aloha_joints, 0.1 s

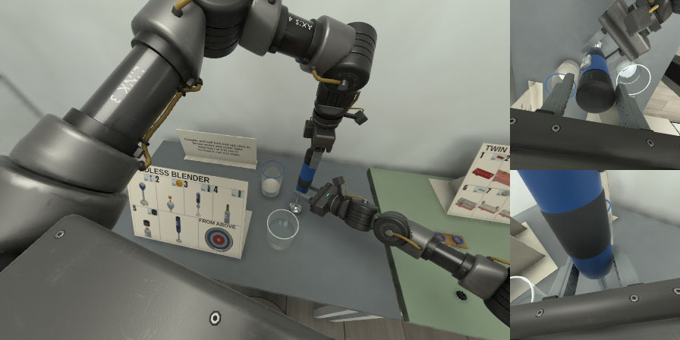R joints 51 31 -86 96 -6 -5 -124, 549 20 151, 37 86 -34, 92 -40 0, 43. L joints 116 -3 -119 82 -63 30 -83, 548 15 321, 0 0 -100, -98 -19 0, 56. Torso joints 916. Base. Head 22 50. Camera 122 29 727, 59 24 -77, 37 -93 0
[2.026, -0.056, -2.082, 1.428, -1.097, 0.528, -1.455, 0.51, 0.898, 0.534, -1.499, 1.670, -0.106, -0.094, -2.169, 0.39, 0.916, 0.000, 0.000, 0.000, 0.383, 0.874]

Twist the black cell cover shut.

[1.981, -0.040, -1.993, 1.414, -1.201, 0.467, -0.996, 0.51, 0.897, 0.535, -1.499, 1.669, -0.105, -0.092, -2.169, 0.31, 0.916, 0.000, 0.000, 0.000, 0.382, 0.874]
